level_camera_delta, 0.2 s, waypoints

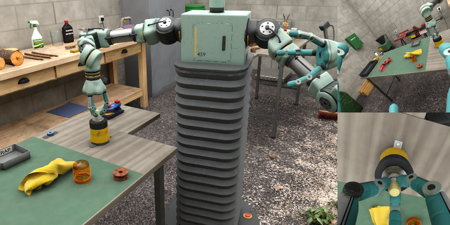R -311 522 1288, 0 100 1, 67 0 -75, 12, tips 0 -13 146, 14 5 146, -10 9 146. L 348 220 955, -100 7 5, 5 6 100, 142, tips 0 82 147, 71 -41 147, -71 -41 147. Base. Camera 661, -1 38 93, 100 2 0

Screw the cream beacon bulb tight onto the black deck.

R500499500500500500488t500510495i484495492m511490493 L500500500500500500500 B500500500
